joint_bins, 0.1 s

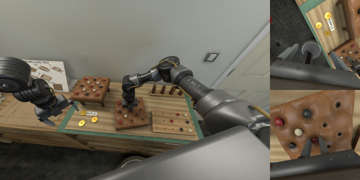R joints 81 9 -115 85 -64 -7 -4, 499 -89 75, 0 0 -100, -15 -99 0, 25. L joints 112 40 -117 125 -70 7 21, 441 271 284, 0 0 -100, 48 -88 0, 110. Torso joints 903. Base. Head -16 49. Camera 126 -21 746, 63 -18 -75, -27 -96 0

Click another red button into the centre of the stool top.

128 128 128 128 128 128 128 85 128 128 128 128 128 128 128 255 128 128 128 128 128 128
